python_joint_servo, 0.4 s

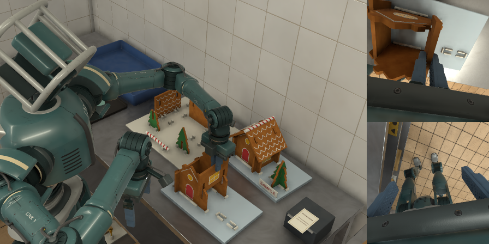R joints 104 38 -83 123 -72 97 -93, 336 -108 1170, 0 0 -100, 0 -100 0, 110. L joints 79 48 -79 97 -97 93 106, 483 239 1037, 0 0 -100, 85 -53 0, 8. Torso joints 494. Base. Camera 634 -852 2061, -19 77 -61, 97 26 2
right.servo_j([1.821, 0.661, -1.447, 2.138, -1.253, 1.691, -1.631])
right.gripper.move(0.110)
left.servo_j([1.375, 0.845, -1.382, 1.699, -1.697, 1.628, 1.854])
left.gripper.move(0.008)
torso.move(0.494)
base.move(0.000, 0.000, 0.000)

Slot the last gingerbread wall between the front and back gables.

left.servo_j([1.357, 0.844, -1.390, 1.695, -1.712, 1.608, 1.852])
